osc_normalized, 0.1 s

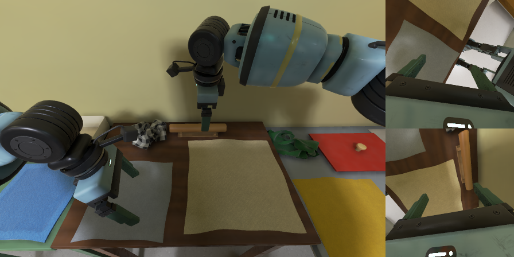R 563 -35 1037, 18 -1 -98, 98 0 18, 110. L 337 137 979, -5 -36 -93, -95 -27 15, 110. Base. Head 0 45. Camera 186 0 1337, 71 0 -70, 0 -100 0

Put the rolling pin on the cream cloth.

[0.000, 0.000, 0.000, 0.000, 0.000, 0.000, -1.00, -0.017, -0.029, -0.016, 0.029, -0.035, -0.083, -1.00, 0.000, 0.000, 0.000, 0.000, 0.000]
